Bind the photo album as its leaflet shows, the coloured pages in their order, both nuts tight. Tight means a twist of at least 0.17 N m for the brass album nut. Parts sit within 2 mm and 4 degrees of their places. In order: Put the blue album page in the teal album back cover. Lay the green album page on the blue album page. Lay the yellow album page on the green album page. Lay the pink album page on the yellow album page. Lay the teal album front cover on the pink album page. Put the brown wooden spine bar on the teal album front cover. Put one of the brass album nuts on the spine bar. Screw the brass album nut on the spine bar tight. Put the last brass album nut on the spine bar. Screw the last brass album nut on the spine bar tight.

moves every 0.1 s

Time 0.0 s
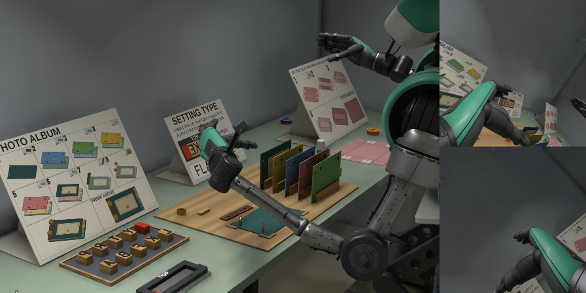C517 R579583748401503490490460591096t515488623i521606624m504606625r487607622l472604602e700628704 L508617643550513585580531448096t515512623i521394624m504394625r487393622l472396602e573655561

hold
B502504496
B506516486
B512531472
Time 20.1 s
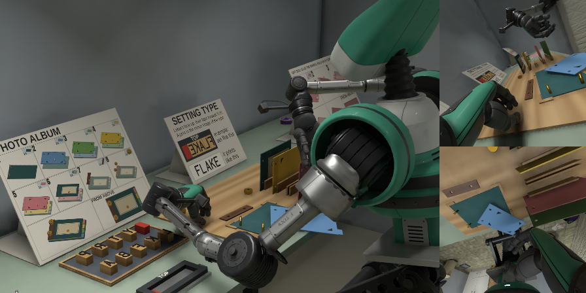C517 R560641671498519402526595518023t515527625i523565625m507565625r490540565l479539559e640604721 L490677658533586540473549417012t515466624i521439626m504439625r488439622l472436609e513655553

R544518497492521516500
R537532498497523515500
R532545498501524514500
R529551498503525513500
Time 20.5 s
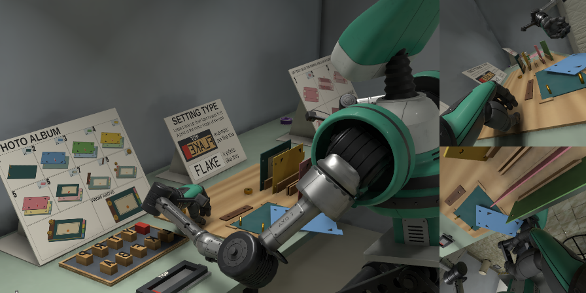C517 R575652670465509407507600507022t515529624i523566625m507565625r490540566l479539559e673602707 L490677658533586540473549417012t515466624i521439626m504439625r488439622l472436609e513655553

R527554497504525512500
R523552497505523510500e528488469
R518548497505519508500e516496481
R511541497503513505500
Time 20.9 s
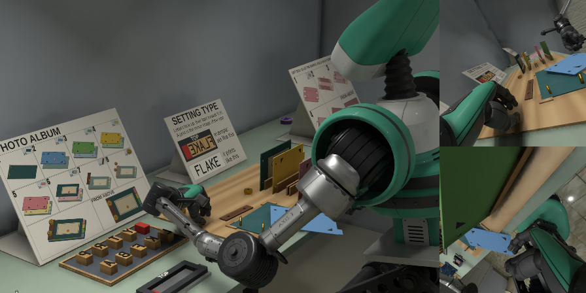C517 R583670670439505421495599510022t515529624i523566625m507565625r490540566l479539559e686598694 L490677658533586540473549417012t515466624i521439626m504439625r488439622l472436609e513655553

R505536496502508502500
R501526497
R499513498
R499503500
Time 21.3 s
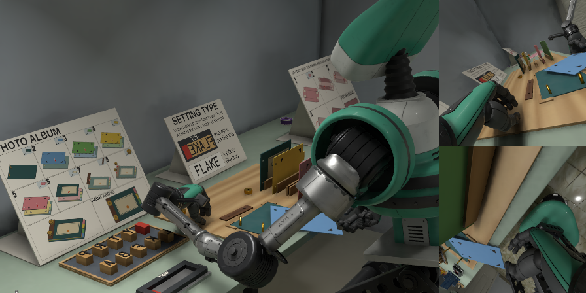C517 R584683668431504428492599513022t515529624i523566625m507565625r490540566l479539559e684601697 L490677658533586540473549417012t515466624i521439626m504439625r488439622l472436609e513654553

hold
hold
R493500495i500501500
R487499490t501506499i500499500m500498499r500500499
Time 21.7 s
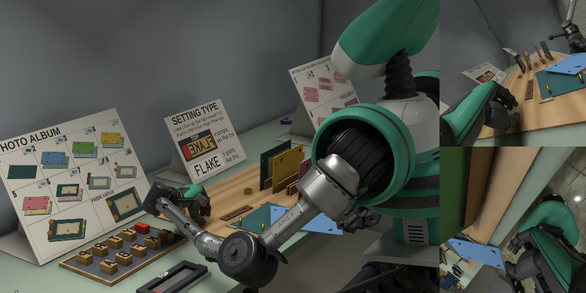C517 R584683668431505428493599513022t515529624i523566625m507565625r490540566l479539559e683601698 L490677658533586540473549417012t515466624i521439626m504439625r488439622l472436609e513654553

R483499487t500502500m500498500r500501500 Lt497522502
R483499488t500503499i500499500
R483499489t501509498i500496499m499495499r500501498l500501498
R483499490t500499500i500501500m499500500r500499500l500501500
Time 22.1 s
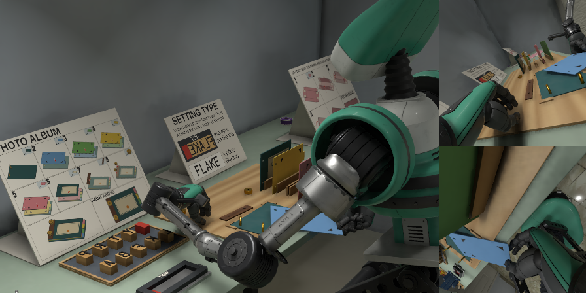C517 R577683663431505427493599513014t515534623i523564625m506563625r490541566l479539559e678603703 L490677658533586540473549417012t515466624i521439626m504439625r488439622l472436609e513655553

R486499491t500504499i500498500m500498499r500500499l500500499
R489499493t499494502i500500501m500502501r500500501l500500501
R493500496r500500501
hold
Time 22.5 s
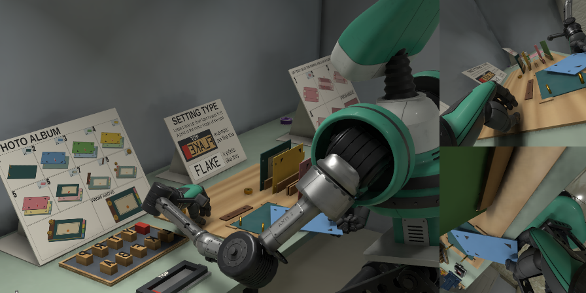C517 R573683660431505428493599513016t515532624i523563625m506563625r490540566l478539559e674604706 L490677658533586540473549417012t515466623i521439626m504439625r488439622l472436609e513655553

hold
hold
Rt500506500i500495500m500495500 Lt497522503
R500499500
Rt500506500i500495500m500495500
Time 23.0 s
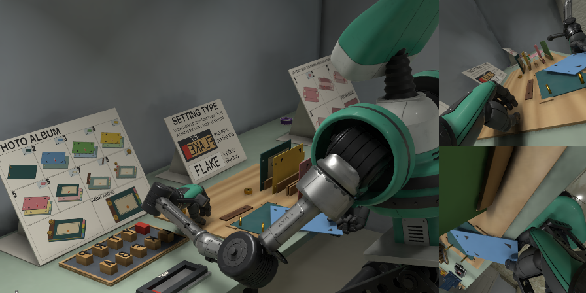C517 R573683660431505428493599513010t515535625i523560626m506559625r490540566l478539559e674604706 L490677658533586540473549417012t515466624i521439626m504439625r488439622l472436609e513655553

Rt500506500i500495500m500495500
Rt500505500i500495500m500495500
Rt500506500i500494500m500495500
Rt500502500i500497500m500499500
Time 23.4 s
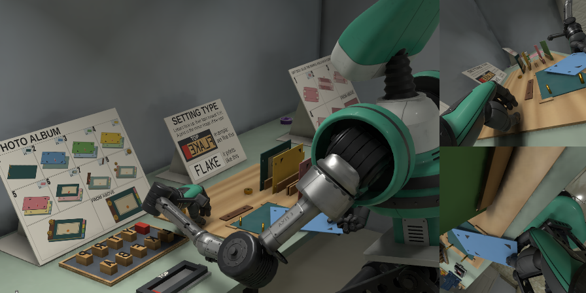C517 R573682660431505428493599513000t515540625i524555626m506554626r490540566l478539559e674604706 L490677658533586540473549417012t515466624i521439626m504439625r488439622l472436609e513655553

Rt501511496i499496498m500497498r500500499l501500499
Rt502519492i498492496m500493496r500500497l501500497
Rt503524489i497489495m499490494
R500500501t502522490r500500497
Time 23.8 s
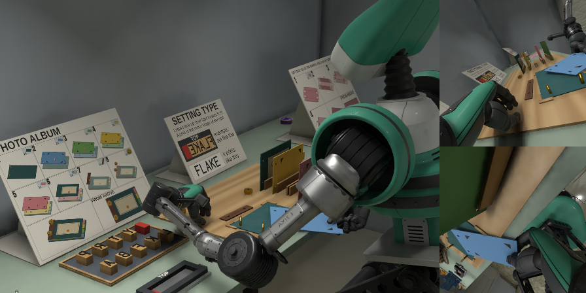C517 R573682660431505428493599513000t515542624i523554626m506554625r490540564l479539557e674604706 L490677658533586540473549417012t515466624i521439626m504439625r488439622l472436609e513654553

Ri498488495m499489494r500500497l500500498
R500499501r500500497l500500498
Rr500500497l501501498
R500497500r500500497l501501498
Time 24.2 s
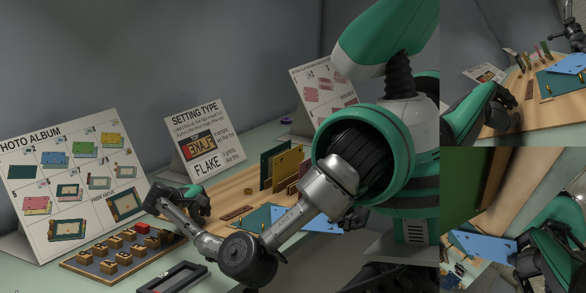C517 R573682660431505428493599513000t515542624i524554625m506554625r490540560l479540554e674604706 L490677658533586540473549417012t515466624i521439626m504439625r488439622l472436609e513654553

R500494500
R500491500r500501498l500500498
R499489500
R499491499
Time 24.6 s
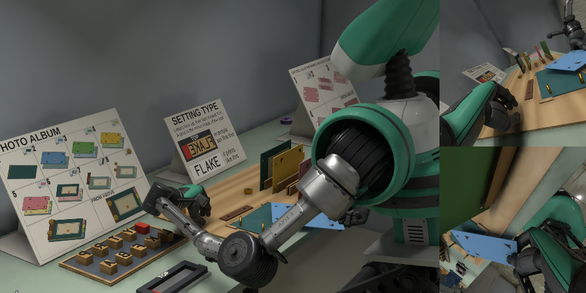C517 R574679660431505428493599513000t515542624i524554625m506554625r491541558l479540552e676602704 L490677658533586540473549417012t515466624i521439626m504439625r488439622l472436609e513654553

Rr499501498l500501499
R499499500499500500500
hold
R499500500t503522491r500502499l500501500
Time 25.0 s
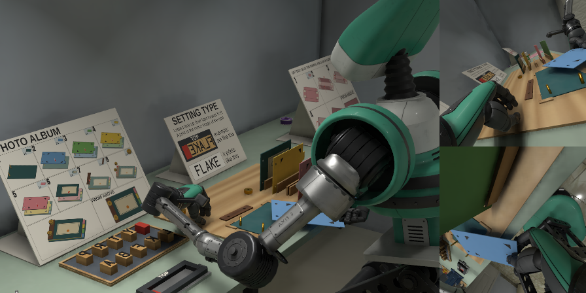C517 R574678660431504428493599513000t515542624i524554625m506554625r490541556l479541551e677602704 L490677658533586540473549417012t515466624i521439626m504439625r488439622l472436609e513654553

Lt497521503
R491490497500494500500
R478471493501484499500
R466459490502476498500
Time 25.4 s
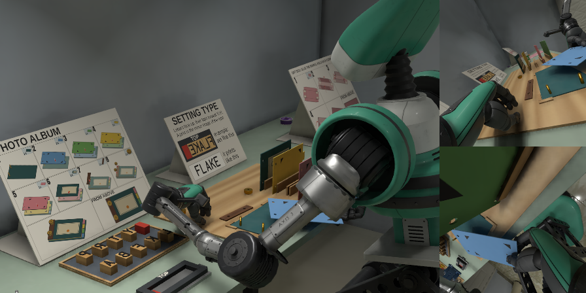C517 R571673658438505421492599512000t515542624i525554625m506554625r490543556l478542551e675603706 L490677658533586540473549417012t515466624i521439626m504439625r488439622l472436609e513654553

R460457490503472496500 Lt497522502
R457461492504472495500
R455464495505472493500e424506532
R456472500505473491500e418500525
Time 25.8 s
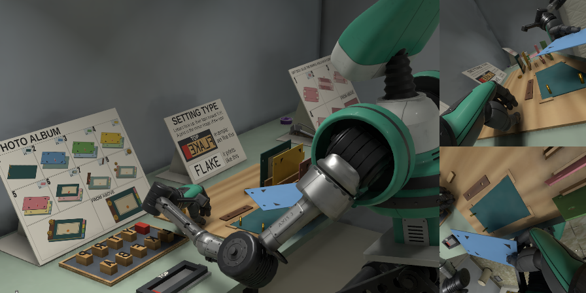C517 R556657654473513405494599515000t515542624i525554625m506554625r490543556l478542551e651608718 L490677658533586540473549417012t515466624i521439626m504439625r488439622l472436609e513655553

R458480507506475489500
R465490516505477488500t503522490i496488495m500490495
R473497526505480488500
R482505532503484488500
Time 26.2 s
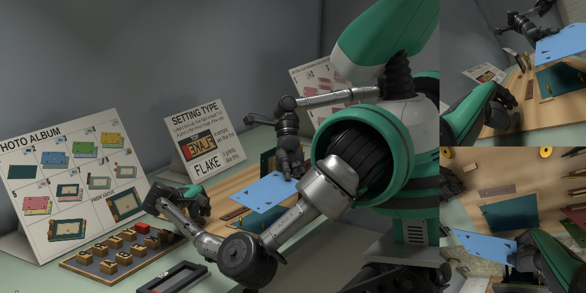C517 R543652660508522403504597523000t515542624i523554626m507554625r490543556l478542551e621607721 L490677658533586540473549417012t515466624i521439626m504439625r488439622l472436609e513655553

R490511535502488489500
R496515532501491491500
R499516527501493493500
R500515518501496496500
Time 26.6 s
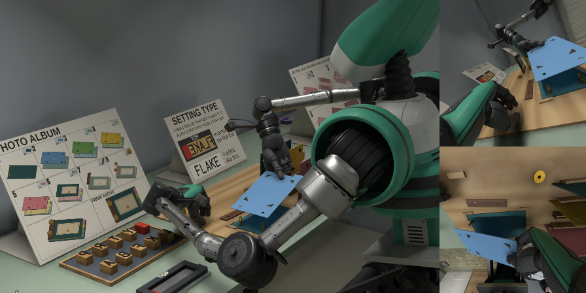C517 R541656673525522406513596526000t515543624i523554626m507554625r490543556l478542551e610608719 L490677658533586540473549417012t515466624i521439626m504439625r488439622l472436609e513655553

R499511508
R500507502
Lt496523502
hold
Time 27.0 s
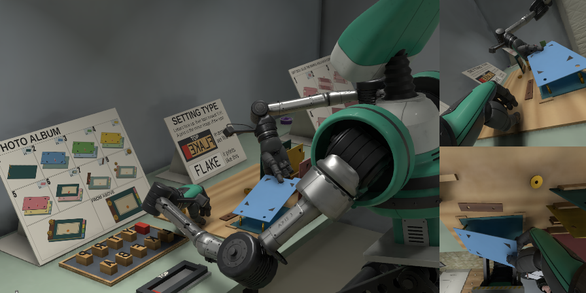C517 R541660675527522406514595527000t515543624i523554626m507554625r490543556l478542551e609609719 L490677658533586540473549417012t515466624i521439626m504439625r488439622l472436609e513655553

R499501500
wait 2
R499502500
R499505500500500501500
R499507499500501502500 Lt496522503
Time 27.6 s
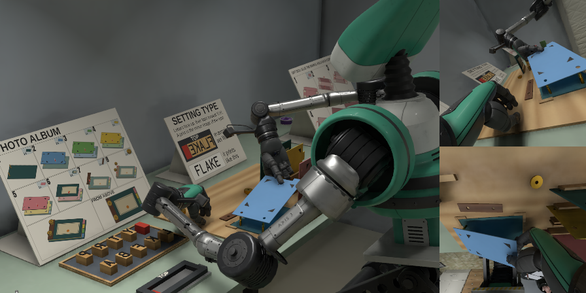C517 R541660675526522406514595527000t515543624i523554626m507554625r490543556l478542551e609610719 L490677658533586540473549417012t515466624i521439626m504439625r488439622l472436609e513655553

R499506499500501502500
R499503500
hold
hold
R499501500
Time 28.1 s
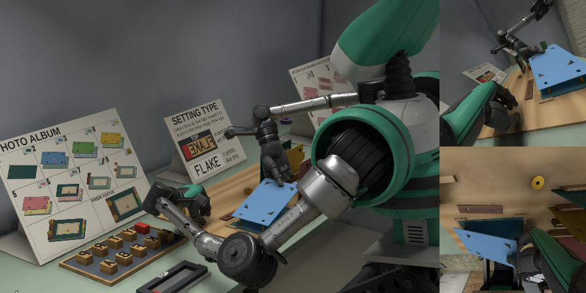C517 R541662675525523406512596527000t515543624i523554626m507554625r490543556l478542551e610610719 L490677658533586540473549417012t515466624i521439626m504439625r488439622l472436609e513655553

R499502501
R499505501
R499507500
R499509500e498500499
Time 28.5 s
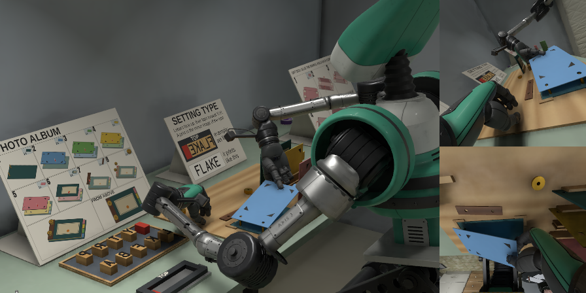C517 R541664675525523406512596527000t515543624i523554626m507554625r490543556l478542551e610611719 L490677658533586540473549417012t515466624i521439626m504439625r488439622l472436609e513655553

R499510500
R498509500
R499509500 Lt496522502
hold
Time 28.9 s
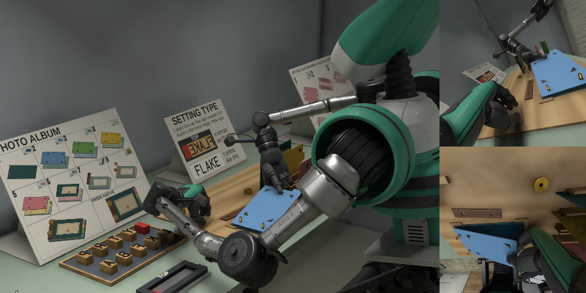C517 R541668675525523406512596527000t515543624i523554626m507554625r490543556l478542551e609612719 L490677658533586540473549417012t515466624i521439626m504439625r488439622l472436609e513654553

hold
R499500500
hold
Rt502516493i499490496m499492496
Rt501506498i500497499m499497499
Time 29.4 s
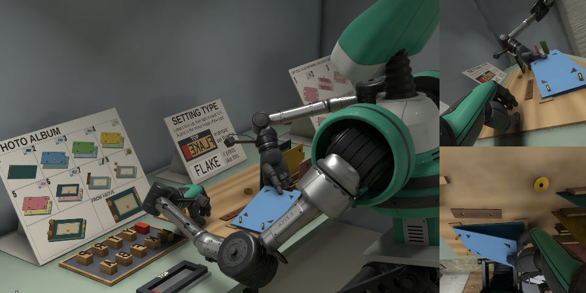C517 R541668675525523406512596527000t516542624i524554626m507554625r490543556l478542551e609612719 L490677658533586540473549417012t515466624i521439626m504439625r488439622l472436609e513654553

R499501500501500500500t500499500i500501500m500501500
R499501500502500500500i499502500m500502500
R499502500504499500500t500499500i499502500m500502500 Lt497522502
R499503500508498500500t500498500i499502500m500502500
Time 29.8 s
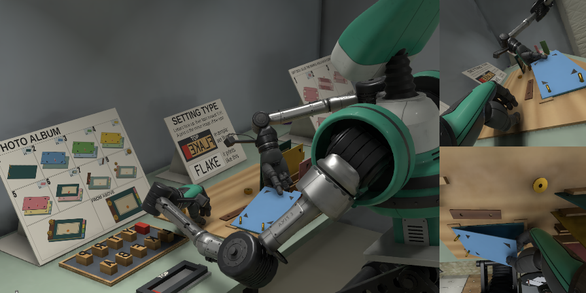C517 R541668675526526407512595529001t516540625i523557626m507556625r490543556l478542551e609611719 L490677658533586540473549417012t515466624i521439626m504439625r488439622l472436609e513654553

R499504500512498501500t500493500i500505500m500505500r500499501l500499501
R499505500517497501500t500490500i500508500m500509500r500499502l500500503
R499506499520497501500i501506500r500498506l500499504
R499507498522496501500m499504500r500499504l501497504
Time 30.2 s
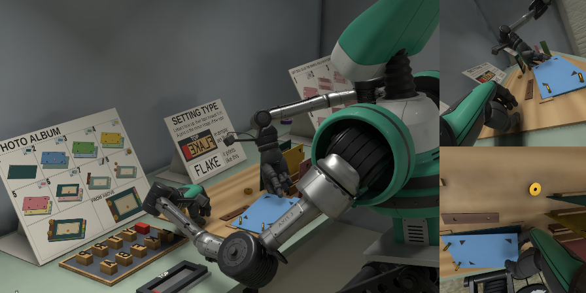C517 R541672675529549418508584553018t515531625i523564626m507565625r490541560l478541555e607608719 L490677658533586540473549417012t515466624i521439626m504439625r488439622l472436609e513654553

R499506499522495502500m499501500r500499507l501498505
R499503502520495502500r500499505
R500502505518496501500m500499500r500499503e493486498 Lt496522502
R500501509514497501500r500500501l500500501
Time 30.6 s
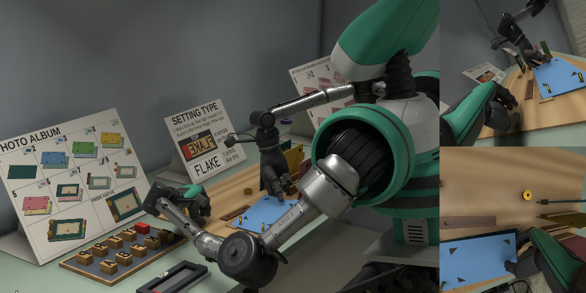C517 R541674677532570436502567574019t515530625i524564626m506565625r490540565l479539559e604603718 L490677658533586540473549417012t515466623i521439626m504439625r488439622l472436609e513655553

R501500512511498500500r500500501
R502499514508498500500l500500501
R502495513506498501500
R501483511505496506500
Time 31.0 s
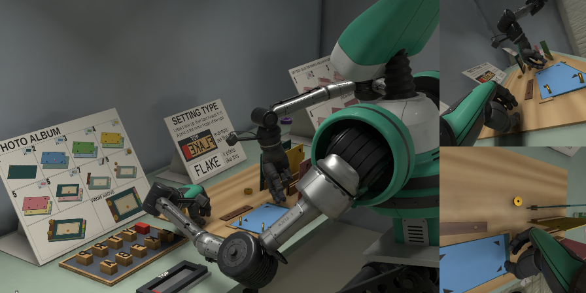C517 R542673683532577445499559581019t515530625i524564626m506564625r490540566l478539560e605600718 L490677658533586540473549417012t515466623i521439626m504439625r488439622l472436609e513655553

R500469507505494512500 Lt497521503
R500455504505491518500
R502446502505489522500e541480506
R509449506505488523500
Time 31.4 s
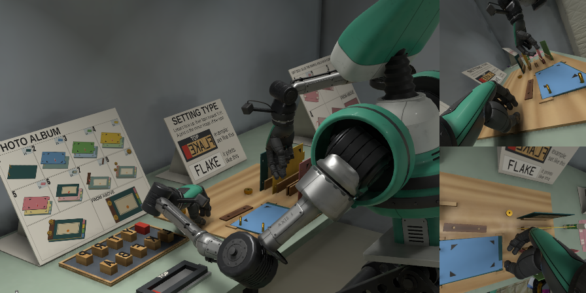C517 R542654685517587454473549583019t515530625i524564626m506564625r490540566l478539560e617594720 L490677658533586540473549417012t515466623i521439626m504439625r488439622l472436609e513655553

R518460513504489522500
R530476523503489521500
R541487531503490520500
R548495535504490519500 Lt496521504
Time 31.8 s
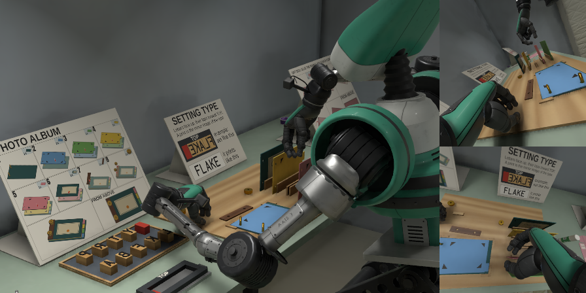C517 R555645695496591460449533579019t515530625i524564626m506564625r490540566l478539560e647597719 L490677658533586540473549417012t515466623i521439626m504439625r488439622l472436609e513655553

R550498536504490519500
R549500535504490521500e589531440
R547502534504489522500e576531431
R543505532504488523500e557530430
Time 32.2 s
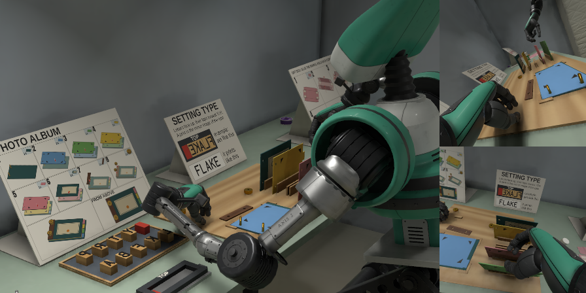C517 R574645709475589463430510571019t515530625i524564626m506564625r490540566l478539560e683609697 L490677657533586540473549417011t515465625i521439626m504439625r488439622l472436609e513655553

R537506530505489523500e539528436 Lt497522502
R530509525504492519500 Lt497522501
R521509519503495513500
R511508511501497506500
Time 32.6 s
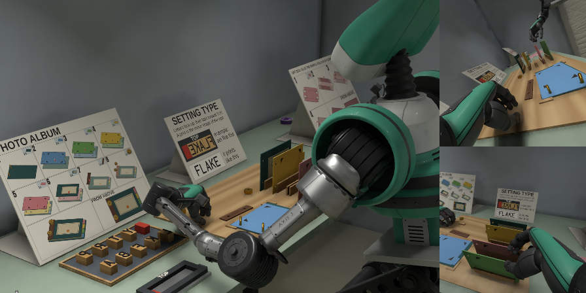C517 R584647718459583463424490564019t515530625i524564626m506564625r490540566l478539560e694618677 L490677658533586540473549417012t515466624i521439626m504439625r488439622l472436609e513654553

hold
R499501501
hold
R499501500t500502500i500497500m500498500
R498508496t500505499i500497499m500498499r500500499
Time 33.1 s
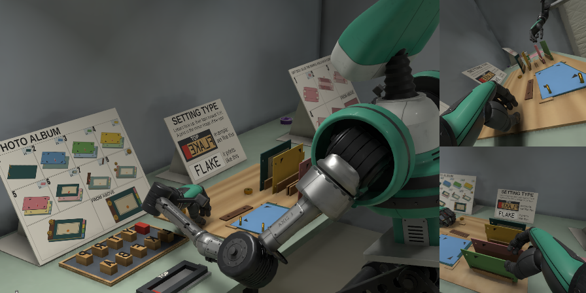C517 R585648719458583463423489563019t515530625i524564626m506564625r490540566l478539560e695619676 L490677658533586540473549417012t515466624i521439626m504439625r488439622l472436609e513655553

R497516493500499500500t500502500i500498500m500498500r499500500
R497520495r499500500
R498518499r500500501
R499511500
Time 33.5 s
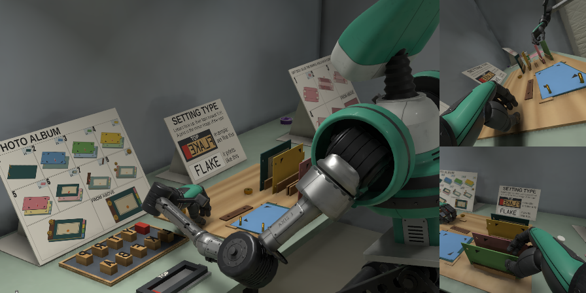C517 R584655717458583462423489562014t515532624i524562626m506562625r490540566l478539560e695619676 L490677658533586540473549417012t515466624i521439626m504439625r488439622l472436609e513655553

R499505500
hold
hold
Rt500503500i500496500m500497500
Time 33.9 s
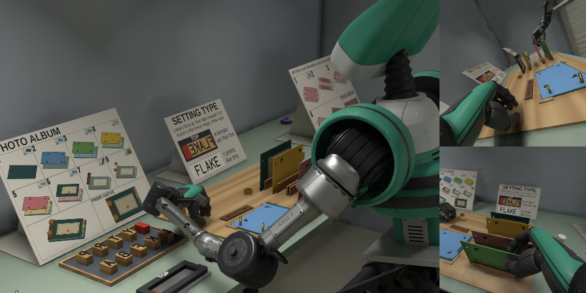C517 R584656717458583463423489562014t515532625i524562626m506562625r490540567l478539560e695619676 L490677658533586540473549417012t515466624i521439626m504439625r488439622l472436609e513655553

Rt500505500i500494500m500495500
Rt500505500i500493500m500495500
Rt500505500i500493500m500495500
Rt499505500i500494499m500495500
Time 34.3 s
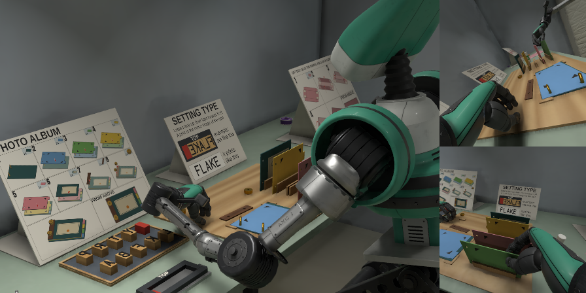C517 R584656717458583463423489562002t516538625i524554626m506555625r490540567l478539560e695619676 L490677658533586540473549417012t515466624i521439626m504439625r488439622l472436609e513655553

Rt499505500m500495500
Rt500504498i499496498m500499499r500500499
Rt501513495i498493497m499496497r500500497l501500498
Rt502520491i497489496m499492495
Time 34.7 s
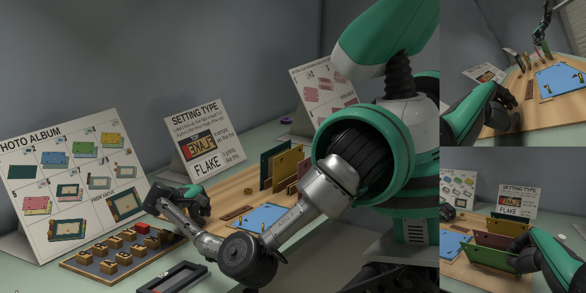C517 R584656717458583463423489562000t515539624i524552625m506553625r490540565l479539559e695619676 L490677658533586540473549417012t515466624i521439626m504439625r488439622l472436609e513655553

Rt503522490i497488495m499491495r500500497l501500497
Ri497487495r500500497
R499499500t503521491r500500497l501500497
Rr500500497
Ri495488495r500500497l500500498
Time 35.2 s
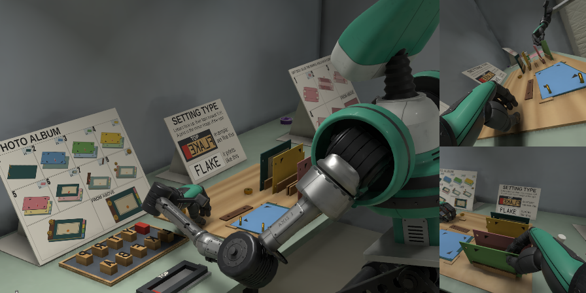C517 R584656717458583462423489562000t516540624i526551626m506552624r490540561l479539555e695619676 L490677658533586540473549417012t515466624i521439626m504439625r488439622l472436609e513655553

Rr500501497l500500498
Lt497521503
R499499500r500501498l500501498
R498494499e500503499
R496487498e499502501
